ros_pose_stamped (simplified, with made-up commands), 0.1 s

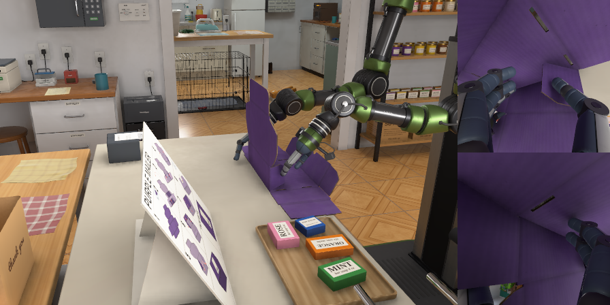R 659 -87 25, 41 46 -78, -76 65 -1, 98, tips 0 -58 146, 12 57 146, -12 56 147. L 588 77 56, 31 -42 -85, 74 67 -6, 53, tips 0 36 146, 12 -34 146, -12 -35 147. Base. Camera 1018 1158 545, -20 -91 -36, -98 22 -1
right_pose: {position: {x: 0.6591, y: -0.0871, z: 0.0253}, orientation: {x: -0.394, y: 0.859, z: 0.132, w: 0.301}}
right_gripper: {position: 0.0977}
right_thumb: {thumb_x: 0.0000, thumb_y: -0.0580, thumb_z: 0.1460}
right_index: {index_x: 0.0115, index_y: 0.0573, index_z: 0.1457}
right_middle: {middle_x: -0.0115, middle_y: 0.0563, middle_z: 0.1466}
left_pose: {position: {x: 0.5875, y: 0.0773, z: 0.0564}, orientation: {x: 0.380, y: 0.884, z: -0.136, w: 0.235}}
left_gripper: {position: 0.0535}
left_thumb: {thumb_x: 0.0000, thumb_y: 0.0362, thumb_z: 0.1456}
left_index: {index_x: 0.0115, index_y: -0.0342, index_z: 0.1465}
left_middle: {middle_x: -0.0115, middle_y: -0.0346, middle_z: 0.1466}
base: {forward: 0.0000, left: 0.0000, turn_left: 0.000}

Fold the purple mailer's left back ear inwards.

right_pose: {position: {x: 0.6566, y: -0.0876, z: 0.0099}, orientation: {x: -0.393, y: 0.860, z: 0.116, w: 0.304}}
right_gripper: {position: 0.0957}
right_thumb: {thumb_x: 0.0000, thumb_y: -0.0580, thumb_z: 0.1456}
right_index: {index_x: 0.0115, index_y: 0.0531, index_z: 0.1487}
right_middle: {middle_x: -0.0115, middle_y: 0.0560, middle_z: 0.1465}
left_pose: {position: {x: 0.6174, y: 0.0410, z: 0.0562}, orientation: {x: 0.306, y: 0.909, z: -0.128, w: 0.252}}
left_gripper: {position: 0.0517}
left_thumb: {thumb_x: 0.0000, thumb_y: 0.0339, thumb_z: 0.1455}
left_index: {index_x: 0.0115, index_y: -0.0340, index_z: 0.1469}
left_middle: {middle_x: -0.0115, middle_y: -0.0351, middle_z: 0.1472}
base: {forward: 0.0000, left: -0.0001, turn_left: 0.000}
